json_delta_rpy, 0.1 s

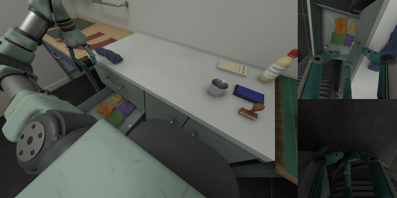R 132 -418 -20, 0 0 -100, -87 50 0, 24, tips 0 -20 147, 18 10 146, -17 10 147. L 306 584 469, 7 -5 -100, 77 63 2, 57, tips 0 49 147, 26 -15 147, -26 -15 147. Base. Head 34 52. Camera 84 43 762, 51 35 -79, 57 -82 0

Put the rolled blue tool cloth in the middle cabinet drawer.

{"left": {"position": {"x": 7.7, "y": 1.6, "z": 6.5}, "rotation": {"roll": 0.5, "pitch": 0.1, "yaw": -3.5}}}
